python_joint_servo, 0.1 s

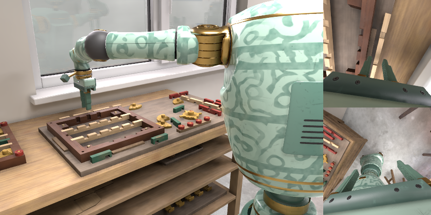R joints 124 46 -77 129 -105 128 -137, 346 -168 303, 0 -1 -100, 0 -100 1, 110. L joints 110 86 -114 64 124 -91 -46, 388 688 67, 0 0 -100, 77 64 0, 30. Torso joints 247. Base. Camera -698 349 438, 94 2 -33, 2 -100 -1
right.servo_j([2.160, 0.796, -1.346, 2.252, -1.833, 2.226, -2.392])
right.gripper.move(0.110)
left.servo_j([1.919, 1.509, -1.982, 1.124, 2.169, -1.589, -0.810])
left.gripper.move(0.030)
torso.move(0.247)
base.move(0.000, 0.000, 0.000)

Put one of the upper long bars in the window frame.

right.servo_j([2.160, 0.795, -1.346, 2.251, -1.833, 2.226, -2.393])
left.servo_j([1.901, 1.501, -1.989, 1.108, 2.184, -1.568, -0.832])
